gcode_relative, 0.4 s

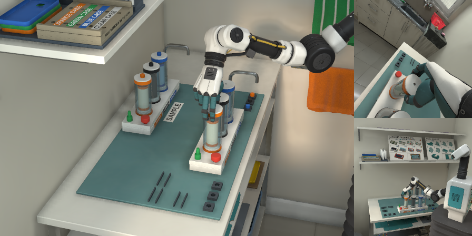R 597 -250 994, 0 0 -100, 67 74 -1, 50, tips 15 13 124, 24 79 125, 6 78 125, -10 43 56, -22 42 51. Base. Camera 1284 1123 1889, -33 -79 -51, -92 39 -1

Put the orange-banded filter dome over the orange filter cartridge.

G91 G1 X-0.4 Y-0.4 Z-0.1 A0.0 B0.0 C-47.6 S35.6
